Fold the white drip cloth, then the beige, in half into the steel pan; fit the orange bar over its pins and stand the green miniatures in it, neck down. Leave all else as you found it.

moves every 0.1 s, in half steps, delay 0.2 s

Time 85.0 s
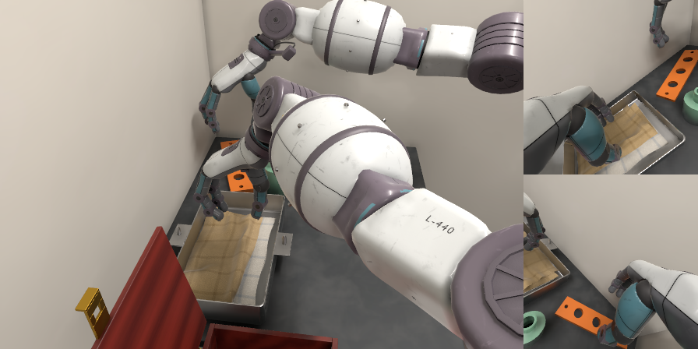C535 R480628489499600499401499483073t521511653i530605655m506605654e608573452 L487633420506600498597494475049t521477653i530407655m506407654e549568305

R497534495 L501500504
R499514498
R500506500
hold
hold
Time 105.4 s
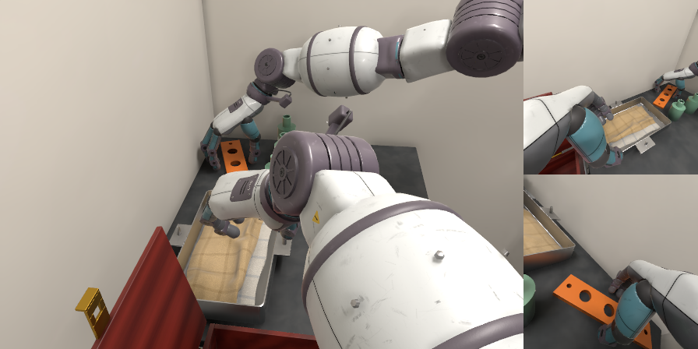C535 R478652489499600500402499482073t521511653i530605655m506605654e594562442 L498612379516590541594498467061t521483653i530401655m506401655e555572239

hold
hold
R500500494 L503494497506500498500
R502502485499500498500 L507490496514500496500
R506508484 L513484493521502492500
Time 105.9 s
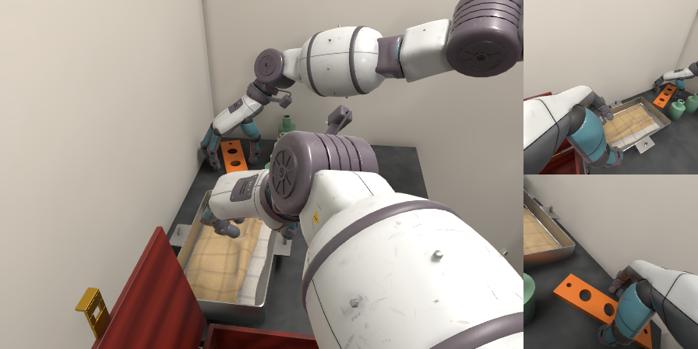C535 R478652489499600500402499482073t521511653i530605655m506605654e596564443 L498611379517589542594498467061t521483653i530401655m506401655e555572238

R503504487t500504500i500499500m500498500 L518476491528504490500
R503504495t500507500i500495500m500495500 L520474489532504489500
Rm500495500 L520476489534504489500
Rt500505500i500495500m500495500 L520474489534504487500
R500498500t500504500i500495500m500495500 L520474491534504487500
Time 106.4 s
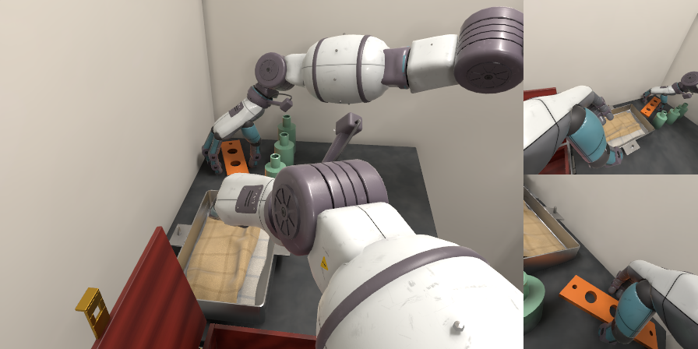C535 R479653486500600500402500482066t521516653i530602655m506602654e600571444 L502606378524577559593498464061t521483653i530401655m506401655e560575231

Ri500495500m500495500 L521474492534504489500
Rt500503500i500495500m500495500 L520478491534504489500e525508469
Rt500503500i500494500m500495500 L518478491530504490500
R498500501t500504500i500494500m500495500 L514482492527502491500
Rt500499500i500498500m500499500 L511490495519502493500
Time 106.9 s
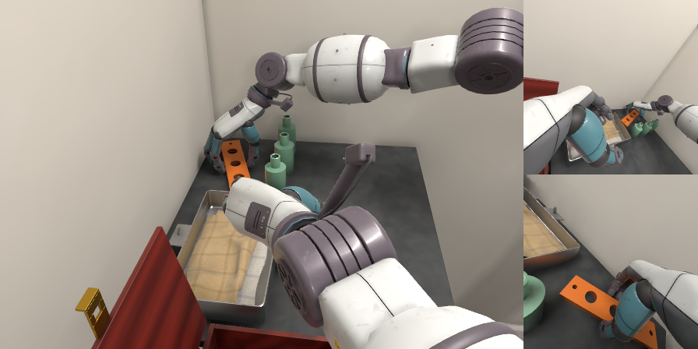C535 R479653486500600500402500482053t521521653i530594655m506594655e600571444 L508598377534553577592499460061t521483653i530401655m506401655e567578222

Rt501509499i500494499m500498499 L505494497511502495500
Rt502520497i500489498m500495499 L502496499
Rt502529494i500483496m500492497 L502500501502500499500
Rt502527495m500492498 L502500501502500499500
Rt502528494i499481496m500490498 L500500500
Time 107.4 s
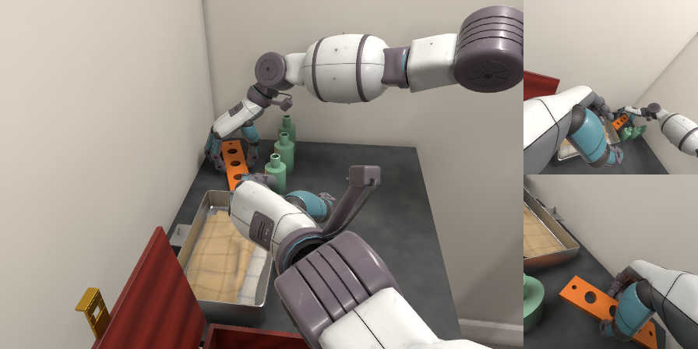C535 R479653486500600500402500482048t522523653i530591655m506592654e600570444 L510595376537543583591500459061t521483653i530401655m506401655e570579219

hold
hold
Ri500482496
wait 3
R500498500
R502480499
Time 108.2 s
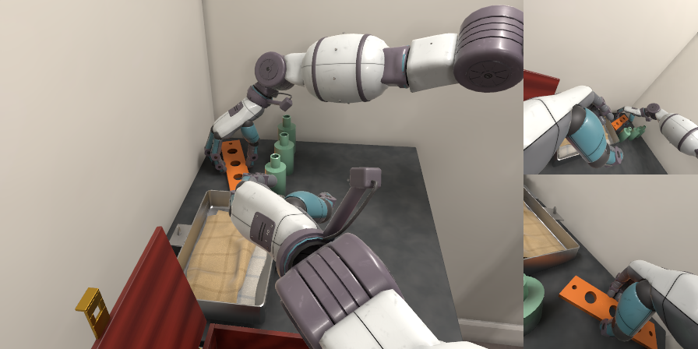C535 R479653486500600500402500482048t521523653i530590655m506591655e599570444 L510595376537542583591500459061t521483653i530401655m506401655e570580219

R502456499
R502432501
R506418498
R507414496
R513416493500498500500
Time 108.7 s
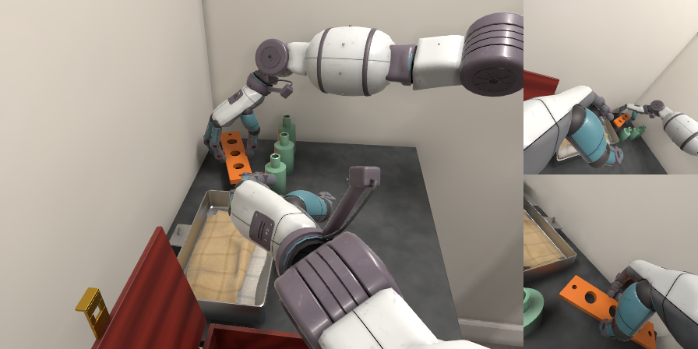C535 R479643487499600500402500482048t521523653i530590655m506591655e605574447 L510595376537542583591500459061t521483653i530401655m506401655e570580219

R528418480500492500500
R545420467498488499500
R555430450498482499500
R553438436498476499500
R537460420498468499500
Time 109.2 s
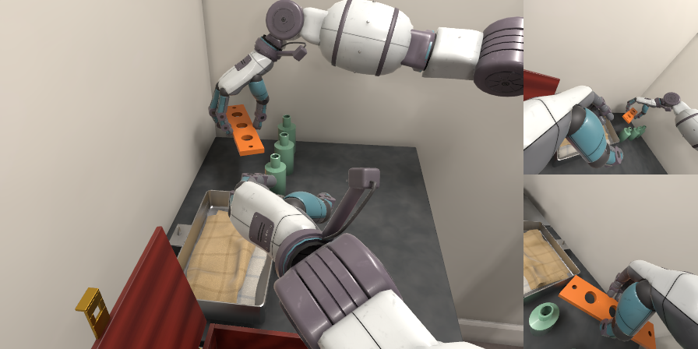C535 R486621481499600501403499477048t521523653i530590655m506591655e616579456 L510595376537542583591500459061t521483653i530401655m506401655e570580219

R518480411498462499500
R502498404498460499500
R495504404498462499500
R491506405498462499500
R491504405498460499500
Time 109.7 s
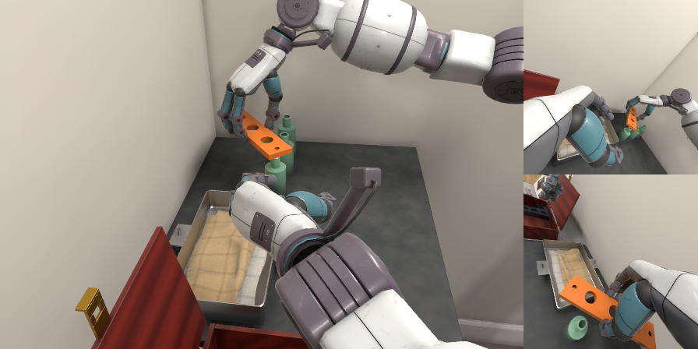C535 R493614459499600501414499448048t521523653i530590655m506591655e622583457 L510595376537542583591500459061t521483653i530401655m506401655e570580219

R493506405499460498500
R491506405499462498500
R492506407498462499500
R492504407498462499500
R494504406500462500500
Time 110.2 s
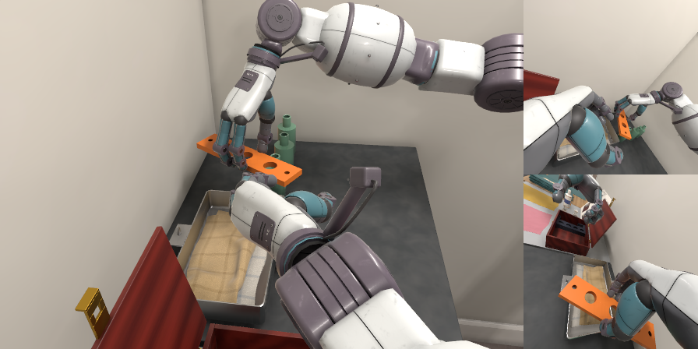C535 R491616432500600500440500420048t521523653i530590655m506591655e611584447 L510595376537542583591500459061t521483653i530401655m506401655e570580219

R492506407500462500500
R489516418500462500500
R484532430499464498500
R479550458499470498500
R477560483500476500500
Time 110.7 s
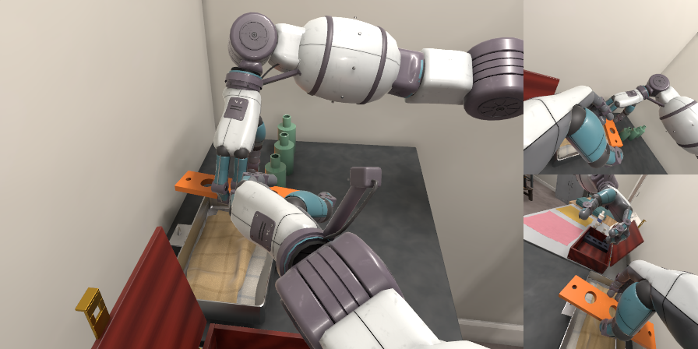C535 R488619412499600500468500405048t521523653i530590655m506591655e603582438 L510595376537542583591500459061t521483653i530401655m506401655e570580219

R482552501500484500500
R488532503500492500500
R496512501
R500502500501498502500
hold
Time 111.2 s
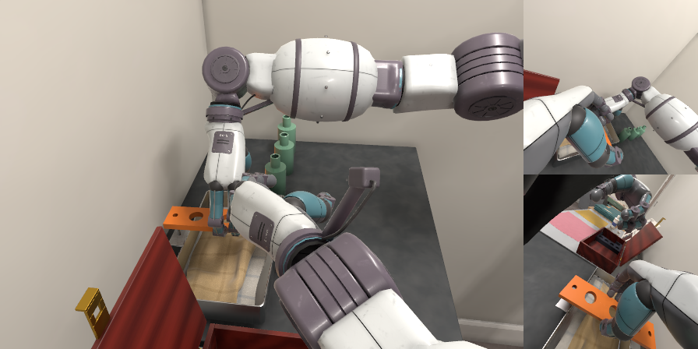C535 R484631408501600499483499401048t521523653i530590655m506591655e593576427 L510595376537542583591500459061t521483653i530401655m506401655e570580219

hold
R499506498502502501500
R501510498505502503500
R501510498
R502506499
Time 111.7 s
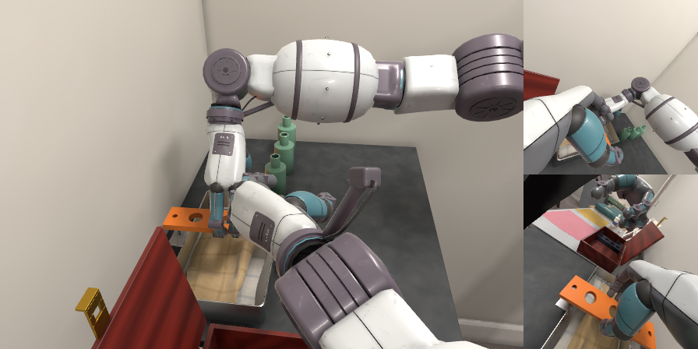C535 R484632408499600501484500401048t521523653i530590655m506591655e594577427 L510595376537542583591500459061t521483653i530401655m506401655e570580219

R500508500
R500510500
R500512500
R500514500
R502518499
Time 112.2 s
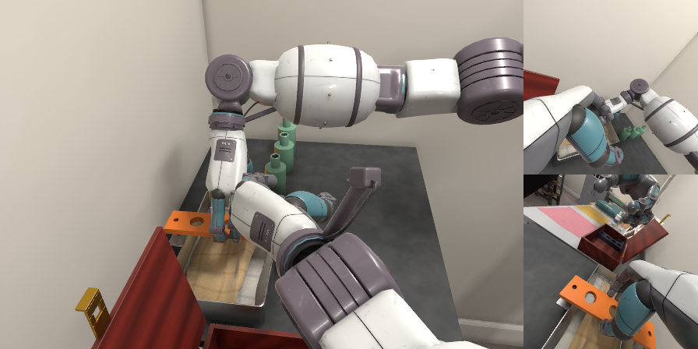C535 R484634408499600502483501401048t521523653i530590655m506591655e594578427 L510595376537542583591500459061t521483653i530401655m506401655e570580219

R500518500
R500522500
R500522500
hold
R500504500
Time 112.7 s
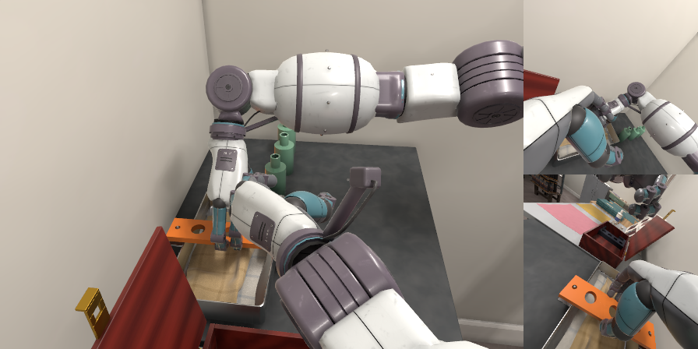C535 R484639408499600502483501401048t521523653i530590655m506591655e594579426 L510595376537542583591500459061t521483653i530401655m506401655e570580219

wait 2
Rt501514498i500491499m500495499
Rt501500500i500499500m500499500
Rt500499500i500501500m500501500
hold
Rt500501500i500501500m500501500
Rt500499500i500501500m500501500
Rt500496500i500505500m500506500
Rt500492500i500510500m500510500
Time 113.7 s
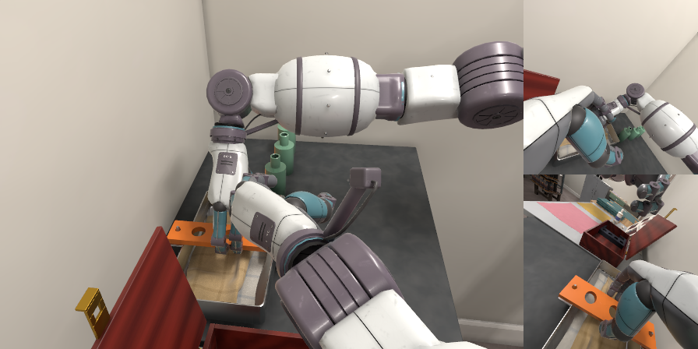C535 R484640408499600502483501401052t521520653i530592655m506593655e594580426 L510595376537542583591500459061t521483653i530401655m506401655e570580219

hold
Rt500497500
hold
Rt500501500
R500488500
R500468500
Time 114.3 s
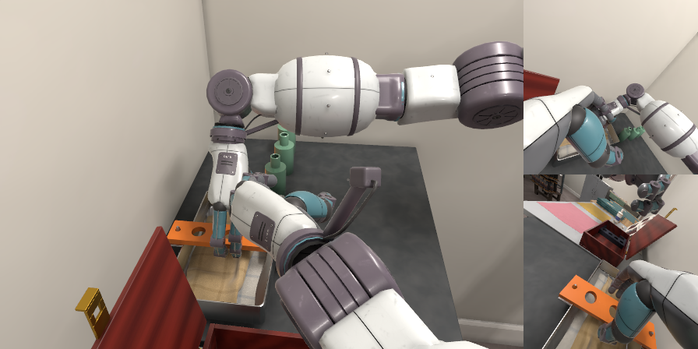C535 R484641408499600502483501401069t521513653i530602655m506603655e594580426 L510595376537542583591500459061t521483653i530401655m506401655e570580219

R500442500
R501422502501502502500
R505424511502512501500t500502500m500499500
R510444522505524503500t501505500i500497500m500498500
R514470529507532504500t500501500i499500500m500499500
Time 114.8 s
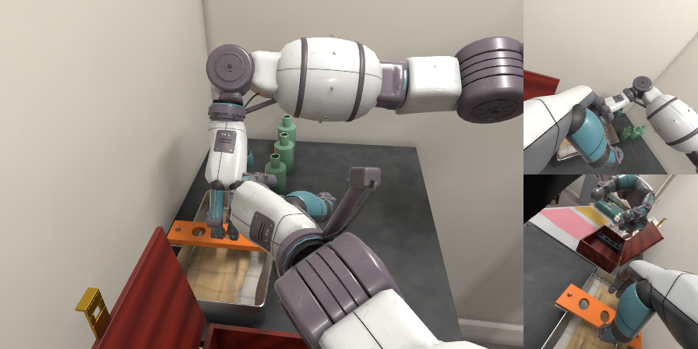C535 R484625409497600503480502402068t521514653i530602655m506603655e596579430 L510595376537542583591500459061t521483653i530401655m506401655e570580219

R516488535508536506500i500499500
R515496533508538506500
R515498533508538506500e547526537
R513498534508536506500
R513498534508536506500
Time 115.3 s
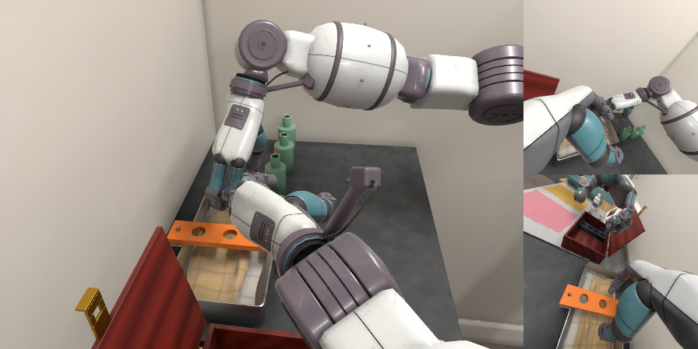C535 R487621417495599511453507412066t521515653i530601655m506601655e606585438 L510595376537542583591500459061t521483653i530401655m506401655e570580219

R514500531508536506500
R515500533510538506500
R513498534510538506500
R513498534508536506500
R513498532508536508500
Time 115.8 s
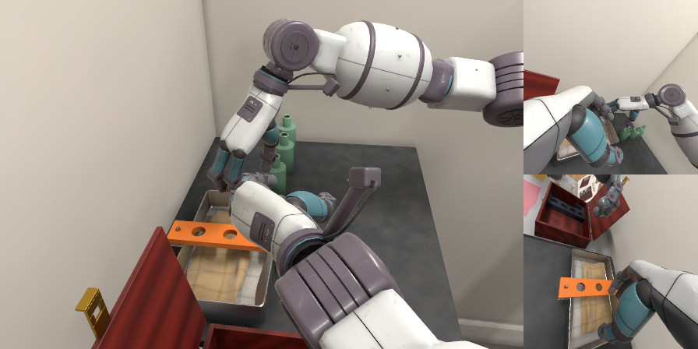C535 R491621426496598520425510434066t521515653i530601655m506601655e617591446 L510595376537542583591500459061t521483653i530401655m506401655e570580219

R513500534510536506500
R513498534510536506500
R513498532510536506500
R513500532510538506500
R513498534510538506500
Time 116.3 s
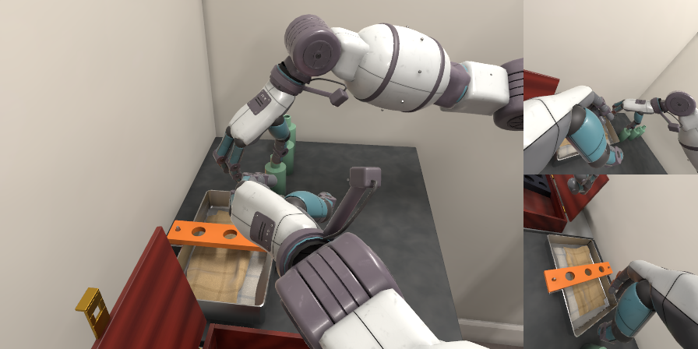C535 R495620436499596529406509466066t521515653i530601655m506601655e625596449 L510595376537542583591500459061t521483653i530401655m506401655e570580219

R513498534510536506500
R511498534512536505500
R511500534512536505500
R511504534510538506500
R511518534510536506500
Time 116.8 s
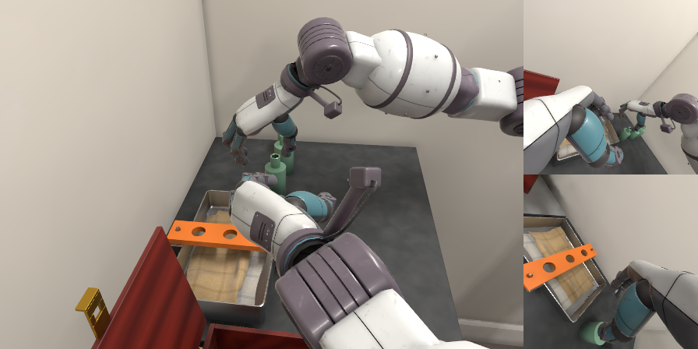C535 R498619444504593536400506497066t521515653i530601655m506601655e628598448 L510595376537542583591500459061t521483653i530401655m506401655e570580219

R511536532509534504500
R509546525509526502500
R504538515507518502500
R503522510504510501500
R501510504
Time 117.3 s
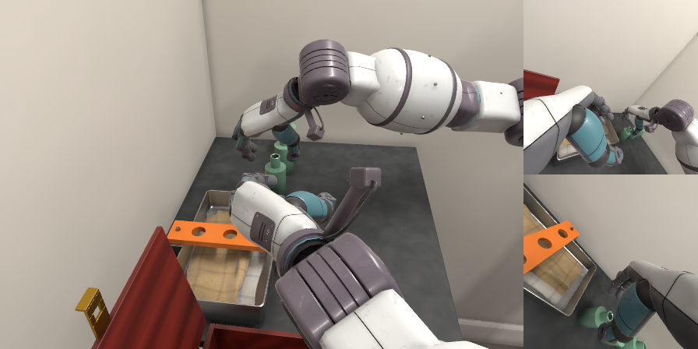C535 R501626453512591540403501526066t521515653i530601655m506601655e629602445 L510595376537542583591500459061t521483653i530401655m506401655e570580219

hold
hold
hold
R502518508
R504534515501498502500
R506548521
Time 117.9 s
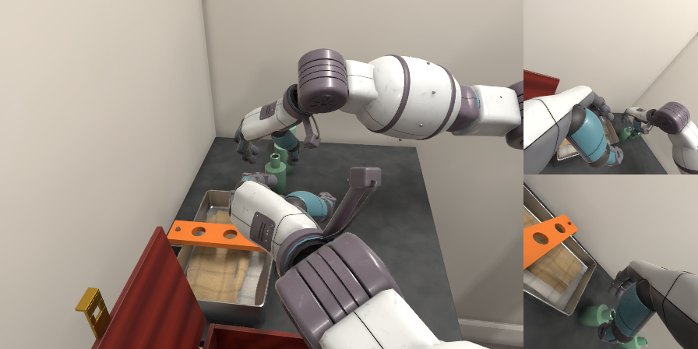C535 R502628453513591540404500529066t521515653i530601655m506601655e629603444 L510595376537542583591500459061t521483653i530401655m506401655e570580219

R506546521t500502500i500498500m500498500
R505540517t500505500i500495500m500495500
R503528512m500494500
R502514508t500504500i500495500m500494500
Rt500504500i500494500m500494500
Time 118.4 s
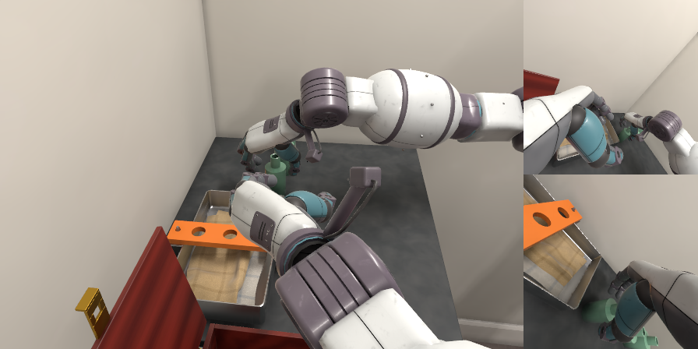C535 R503638458512591541404500528062t521517653i530599655m506599655e633605444 L510595376537542583591500459061t521483653i530401655m506401655e570580219

Rt500504500i500494500m500494500
Rt500504500i500494500m500494500
Rt500504500i500494500m500494500
Rt500499500i500494500m500494500
Ri500499500m500494500
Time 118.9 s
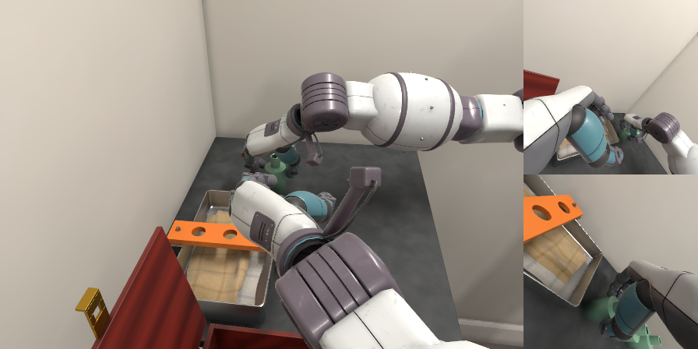C535 R503640459511591541404500528045t521523653i530589655m506588655e634606444 L510595376537542583591500459061t521483653i530401655m506401655e570580219

Rm500498500
Rt501512498i500492498m500498498
Rt501523496i499485497m500495498
Rt501523496i499485497m500494498
Rt501520496i500486496
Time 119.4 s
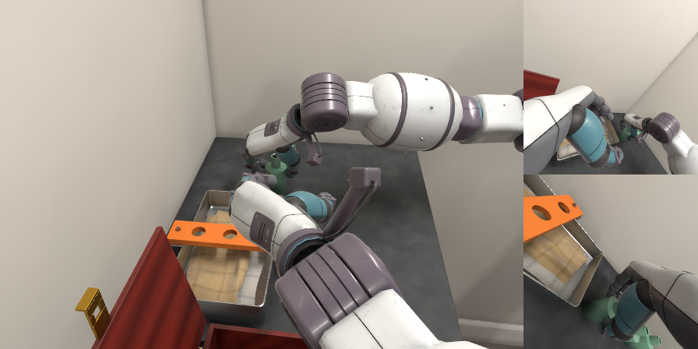C535 R503640459511591541404500528041t522523653i530586655m506584654e634606444 L510595376537542583591500459061t521483653i530401655m506401655e570580219

Ri500486496
R500496500
R500478500494500502500
R501454502486500504500
R504430501477502508500t502521496i499486496
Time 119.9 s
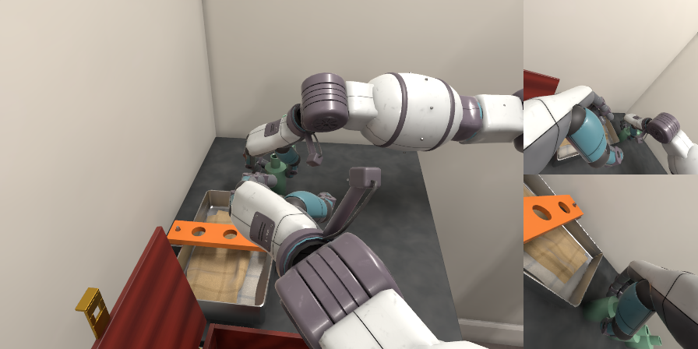C535 R503640459511591540404500528040t521525653i530586655m506584655e634605445 L510595376537542583591500459061t521483653i530401655m506401655e570580219

R509422496472502510500t502522496i499484496e508490521
R518436489466502511500t503524495i499483496m501494498e517498518
R523454484464504512500t503527494i500481495m501493498
R527468478462504512500m501493497
R529474476462504514500
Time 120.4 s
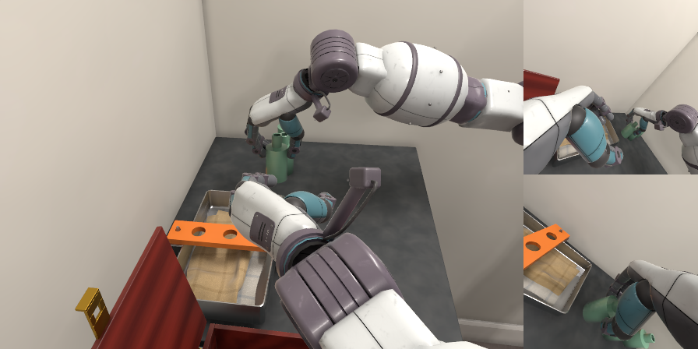C535 R505624456504598518404498529039t521525653i530586655m506583654e638605448 L510595376537542583591500459061t521483653i530401655m506401655e570580219

R529478476464502514500
R529480476464502512500
R529480476462502512500
R531480475462504512500
R530480473462504512500
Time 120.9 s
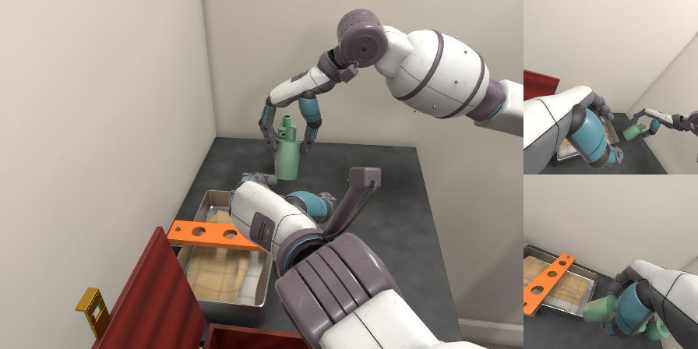C535 R512617449491599485406497533038t521525653i531586655m506583654e647611446 L510595376537542583591500459061t521483653i530401655m506401655e570580219

R528480474464502512500
R529482476464502512500
R529482476462502512500
R530482473462502514500
R530482473464502514500 L501500504
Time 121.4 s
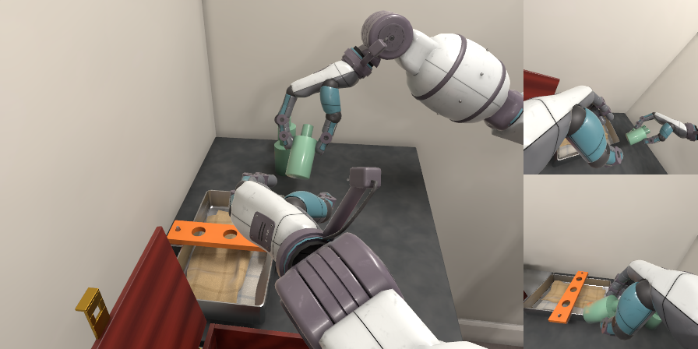C535 R519611441480587455407497536038t521525653i531586655m506583654e656619440 L510595376537542583591500459061t521483653i530401655m506401655e570580219

R530482471464502512500t504527493 L508500516
R528484474462504512500 L516500535
R528484474462504512500 L526502559
R526486474464502512500 L533502578
R523486477468502513500 L536500582
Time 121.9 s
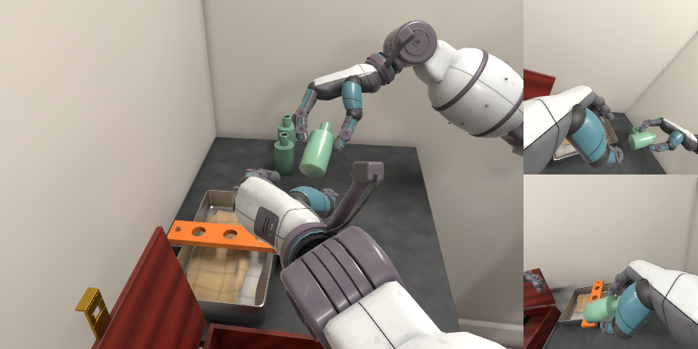C535 R527606432468564430408498540038t521526653i531586655m506583654e665627429 L513595381537542583591500459061t521483653i530401655m506401655e568582224

R520490482473500509500 L531500570
R513492486483500507500 L523500550
R508494490488500503500 L514500529
R502498493494500502500
L502500501
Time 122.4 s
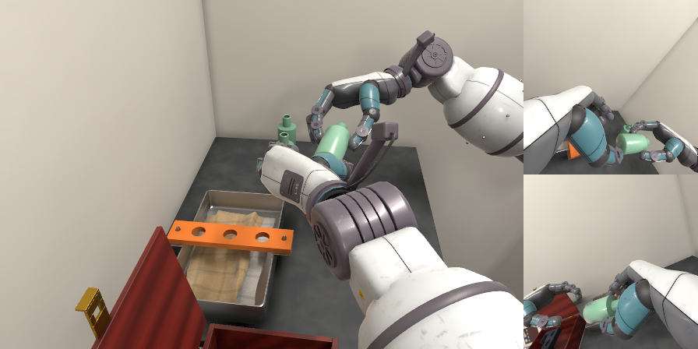C535 R531602427463545419409499541038t521526653i531586655m506583654e669631421 L520595397537542583591500459061t521483653i530401655m506401655e567589235

Rt505526494i498480494m500494498
hold
hold
hold
L505512511503500497500e502504506
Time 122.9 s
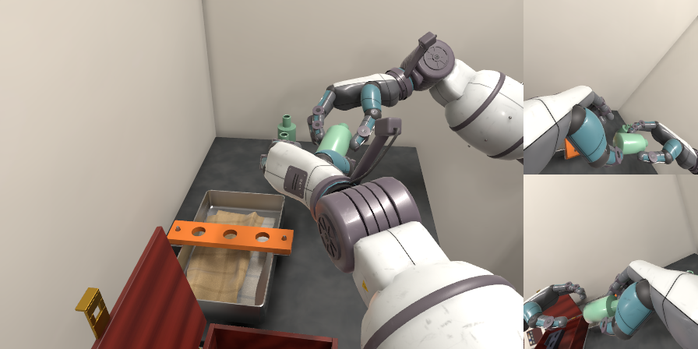C535 R531602426463543417409500541038t522525653i530586655m506583654e669632420 L521595399537542583591500459061t521483653i530401655m506401655e568590237

L510524522509500496500
L517532533513500494500
L518532537511500495500
L519524540507500496500
L517520539t500496500i500502500m500502500
